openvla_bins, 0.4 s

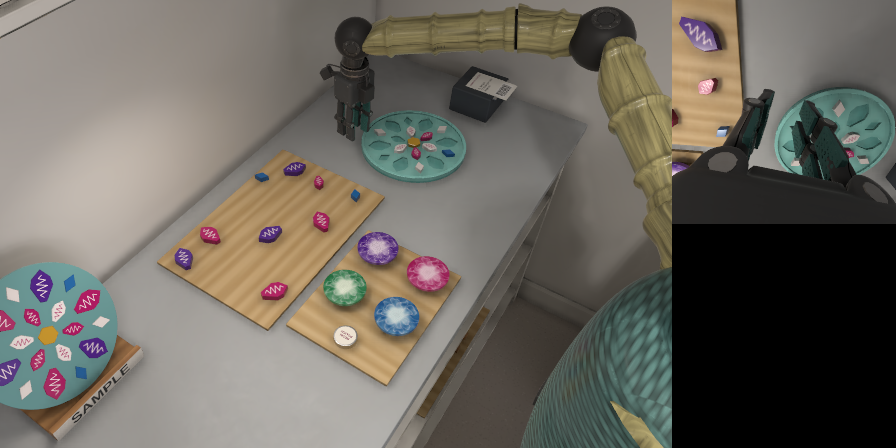R 42 -234 1465, 0 68 73, 71 -52 47, 36. Base. Camera 1823, 0 -68 -74

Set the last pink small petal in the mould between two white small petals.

82 172 98 128 182 186 83 128 128 128
